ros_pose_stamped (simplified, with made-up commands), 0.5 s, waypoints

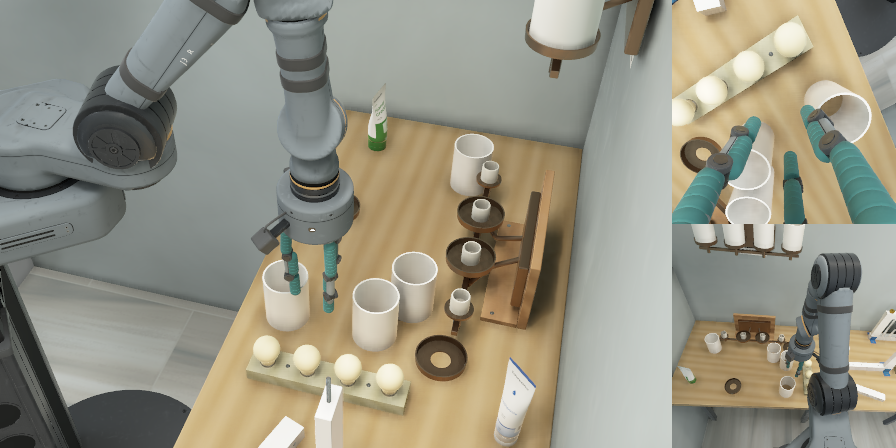R 386 -201 118, 0 0 -100, -90 44 0, 52. Camera 120 -940 1010, 26 67 -70, 93 -37 0
pose: {position: {x: 0.3857, y: -0.2014, z: 0.1181}, orientation: {x: -0.529, y: 0.849, z: 0.001, w: 0.003}}
gripper: {position: 0.0523}

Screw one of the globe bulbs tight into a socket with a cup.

pose: {position: {x: 0.2927, y: -0.2268, z: 0.1062}, orientation: {x: -0.552, y: 0.834, z: 0.003, w: -0.002}}
gripper: {position: 0.0530}
